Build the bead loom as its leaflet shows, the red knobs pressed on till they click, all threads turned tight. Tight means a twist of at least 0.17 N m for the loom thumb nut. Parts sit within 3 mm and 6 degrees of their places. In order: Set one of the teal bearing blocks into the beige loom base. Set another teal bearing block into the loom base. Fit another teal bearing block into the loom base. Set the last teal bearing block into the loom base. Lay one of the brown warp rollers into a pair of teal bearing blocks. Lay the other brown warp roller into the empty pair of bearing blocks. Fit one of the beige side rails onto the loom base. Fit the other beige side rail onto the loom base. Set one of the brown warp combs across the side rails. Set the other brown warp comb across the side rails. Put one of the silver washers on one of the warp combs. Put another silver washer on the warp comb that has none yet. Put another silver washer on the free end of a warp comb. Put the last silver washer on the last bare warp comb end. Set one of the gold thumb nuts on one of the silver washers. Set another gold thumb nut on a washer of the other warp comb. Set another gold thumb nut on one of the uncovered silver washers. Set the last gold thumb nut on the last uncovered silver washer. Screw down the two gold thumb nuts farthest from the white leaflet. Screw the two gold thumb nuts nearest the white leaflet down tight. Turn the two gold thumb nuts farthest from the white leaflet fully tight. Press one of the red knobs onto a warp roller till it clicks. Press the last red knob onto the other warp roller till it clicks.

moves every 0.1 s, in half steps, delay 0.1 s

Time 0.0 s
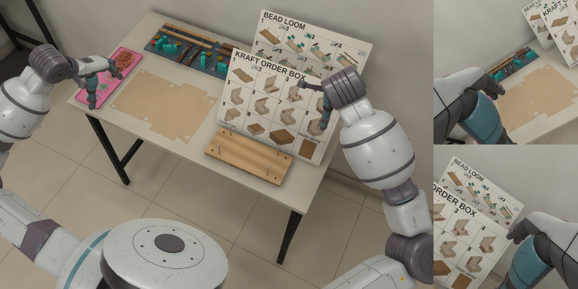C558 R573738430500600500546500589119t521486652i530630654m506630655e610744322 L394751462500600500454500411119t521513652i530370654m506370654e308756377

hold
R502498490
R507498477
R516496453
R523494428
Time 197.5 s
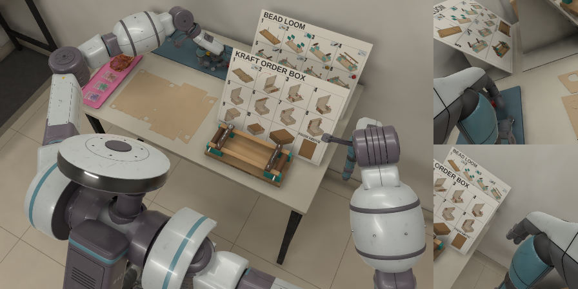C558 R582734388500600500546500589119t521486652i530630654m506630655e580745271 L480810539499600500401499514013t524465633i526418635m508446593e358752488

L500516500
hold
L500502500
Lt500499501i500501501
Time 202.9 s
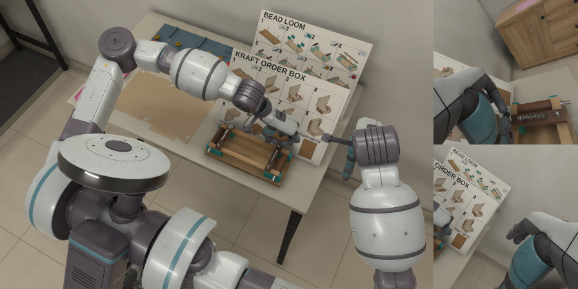C558 R582734388500600500546500589119t521486652i530630654m506630655e580745271 L540793433499600500400499509000t524458634i527430636m509445583e409727483

L501500502
hold
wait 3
L500502500
L500504500
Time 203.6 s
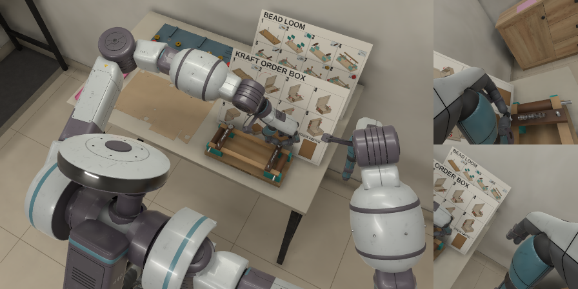C558 R582734388500600500546500589119t521486652i530630654m506630655e580745271 L540793433500600501400500509000t524458634i527430636m509445583e409728483

L500508500
L500510500
L500512500
L500510500
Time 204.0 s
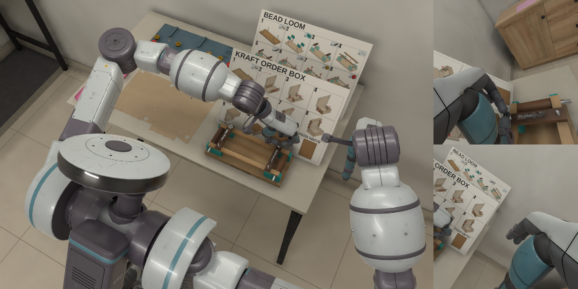C558 R582734388500600500546500589119t521486652i530630654m506630655e580745271 L540794433500600501400500509000t524458634i527430636m509445583e409729483

hold
Lt502497499
hold
hold
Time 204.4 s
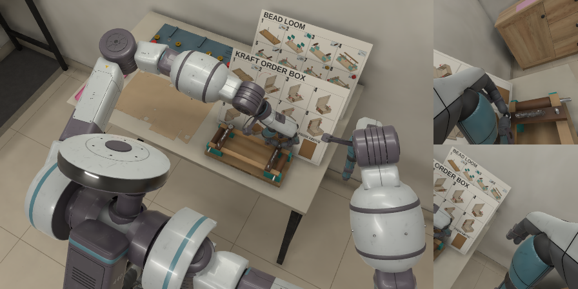C558 R582734388500600500546500589119t521486652i530630654m506630655e580745271 L540796433500600501400500509001t524458634i527430636m509445583e409729483

L500502500
L499504498e499490498
Le497490499
L499502498502500499500t500498499
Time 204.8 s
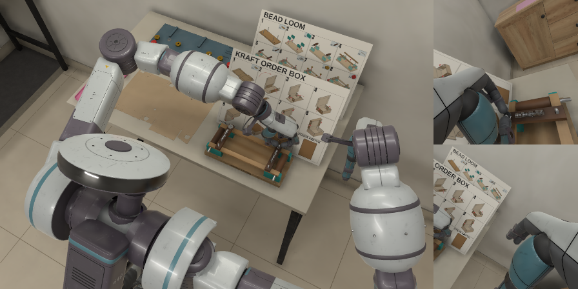C558 R582734388500600500546500589119t521486652i530630654m506630655e580745271 L539796433500600500400500509000t525458634i527430636m509445583e409729483

Lt500499500i500501500
Lt500501500i500499500
hold
Lt500502500i500499500
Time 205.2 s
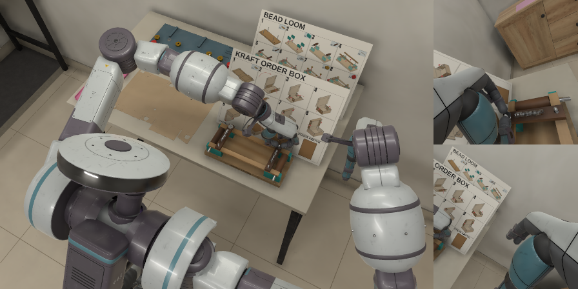C558 R582734388500600500546500589119t521486652i530630654m506630655e580745271 L539797433500600501400500509001t525458634i527429636m509445583e409728483

Li500498500m500500501
Lt500504500i499493500m500500505
Lt500507500i499491500m500500507
Lt500505500m500500506
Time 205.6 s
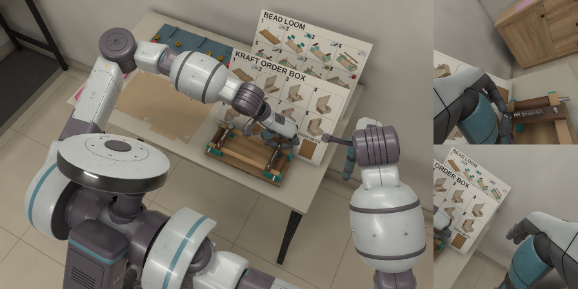C558 R582734388500600500546500589119t521486652i530630654m506630655e580745271 L539797433500600501400500509003t525460634i527427636m509445584e409728483

Lt500502500m500500504
L498496501i500498500
L494484501i500499499m500500502
L484468503500498500500
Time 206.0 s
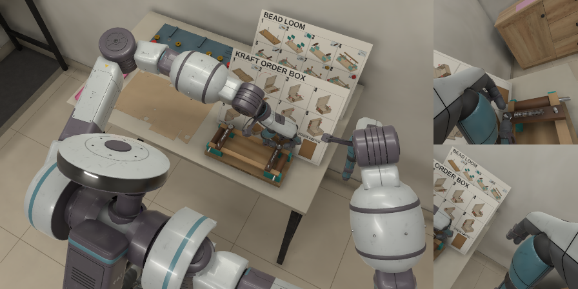C558 R582734388500600500546500589119t521486652i530630654m506630655e580745271 L539797433500600501400500509012t525465634i526419636m509446591e409728483

L463450510500494500500
L439444516500490500500
L411454527500488500500e406470511
L393474535500486500500e387476511
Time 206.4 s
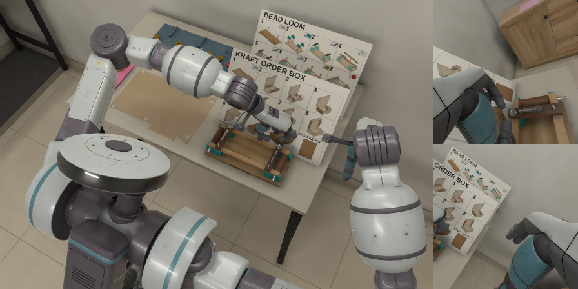C558 R582734388500600500546500589119t521486652i530630654m506630655e580745271 L532788435500600501400500505013t525465634i526418635m509446593e401724484

L384488544500486500500e377490509
L382496549498486501500e369502506
L380502556499486503500e367510501
L383502561499484503500e365510493
